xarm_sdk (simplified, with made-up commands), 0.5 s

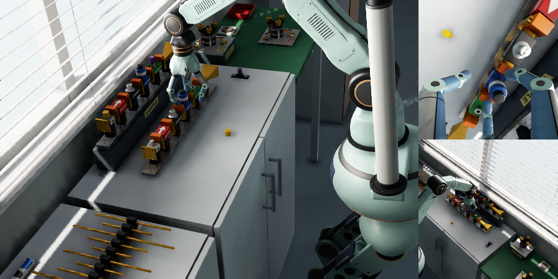R 532 -28 104, -1 4 -100, 100 -1 -1, 69, tips 0 -43 147, 38 20 145, -36 20 143. Base. Camera -125 1326 1002, 33 -74 -58, -93 -35 -9
arm.set_servo_cartesian([532.2, -28.1, 104.2, -179.4, -2.2, 89.5])
arm.set_gripper_position(411)
arm.move_thumb(0.0, -43.0, 146.8)
arm.move_index(38.3, 19.6, 145.2)
arm.move_middle(-36.0, 19.7, 143.0)
base.move(0.0, 0.0, 0.0)

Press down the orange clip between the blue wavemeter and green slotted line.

arm.set_servo_cartesian([530.2, -26.7, 94.8, -178.3, -1.7, 89.5])
arm.set_gripper_position(434)
arm.move_thumb(0.0, -43.1, 147.1)
arm.move_index(35.5, 24.1, 148.4)
arm.move_middle(-39.7, 24.3, 150.5)
base.move(-0.1, 0.1, 0.0)
